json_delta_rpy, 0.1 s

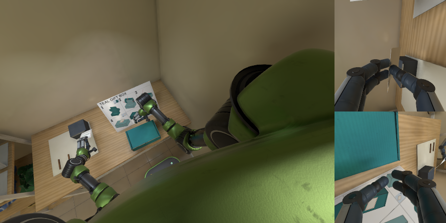R 500 -24 991, 5 64 -76, 7 76 64, 5, tips 0 -12 146, 12 11 147, -12 11 147. L 559 345 992, 95 -17 -27, -27 5 -96, 0, tips 0 6 144, 12 -7 146, -12 -7 146. Base. Camera 88 -32 1810, 40 -24 -89, -52 -86 0

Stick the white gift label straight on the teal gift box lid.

{"right": {"position": {"x": -2.7, "y": 0.0, "z": -1.5}}, "left": {"position": {"x": -13.3, "y": -18.9, "z": 1.8}, "rotation": {"roll": 0.0, "pitch": 0.5, "yaw": -0.3}}}
